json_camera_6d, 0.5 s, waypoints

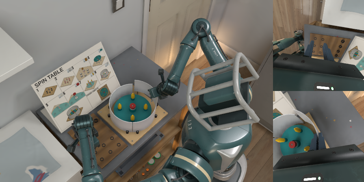R 91 3 1458, -27 8 96, 90 -34 29, 4. L -202 246 1209, -2 61 79, -65 -62 45, 31. Base. Camera 1282, 2 -60 -80
{"right": {"position": [0.091, 0.003, 1.458], "rotation": [-0.350, -0.937, -0.018, 0.896, -0.340, 0.286], "gripper": 0.004}, "left": {"position": [-0.202, 0.246, 1.209], "rotation": [-0.763, 0.503, -0.407, -0.646, -0.616, 0.451], "gripper": 0.031}, "base": [0.000, 0.000, 0.000]}

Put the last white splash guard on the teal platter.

{"right": {"position": [0.086, 0.017, 1.467], "rotation": [-0.359, -0.933, -0.025, 0.892, -0.351, 0.285], "gripper": 0.000}, "left": {"position": [-0.202, 0.246, 1.209], "rotation": [-0.763, 0.503, -0.407, -0.646, -0.616, 0.451], "gripper": 0.031}, "base": [0.000, 0.000, 0.000]}
